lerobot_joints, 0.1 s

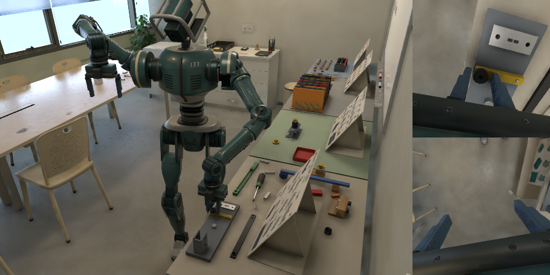R joints -20 138 36 107 -45 84 -142, 389 -253 485, 0 0 -100, 0 100 0, 110. L joints 64 31 -91 70 -106 69 -151, 517 196 49, 0 -1 -100, 23 97 -1, 35. Torso joints 496. Base. Camera 1547 382 925, -87 -17 -46, -18 98 -3
{"right_j1.pos": -19.7, "right_j2.pos": 137.9, "right_j3.pos": 36.5, "right_j4.pos": 106.8, "right_j5.pos": -45.3, "right_j6.pos": 84.2, "right_j7.pos": -141.7, "right_grip.pos": 100, "left_j1.pos": 64.2, "left_j2.pos": 30.7, "left_j3.pos": -91.5, "left_j4.pos": 69.6, "left_j5.pos": -106.0, "left_j6.pos": 68.9, "left_j7.pos": -151.4, "left_grip.pos": 32, "t1.pos": 495.7, "forward.pos": 0.0, "left.pos": 0.0, "turn_left.pos": 0.0}

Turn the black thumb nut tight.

{"right_j1.pos": -19.7, "right_j2.pos": 137.9, "right_j3.pos": 36.5, "right_j4.pos": 106.8, "right_j5.pos": -45.3, "right_j6.pos": 84.2, "right_j7.pos": -141.7, "right_grip.pos": 100, "left_j1.pos": 63.0, "left_j2.pos": 30.8, "left_j3.pos": -89.4, "left_j4.pos": 69.6, "left_j5.pos": -107.5, "left_j6.pos": 69.6, "left_j7.pos": -125.7, "left_grip.pos": 32, "t1.pos": 495.7, "forward.pos": 0.0, "left.pos": -0.1, "turn_left.pos": 0.0}
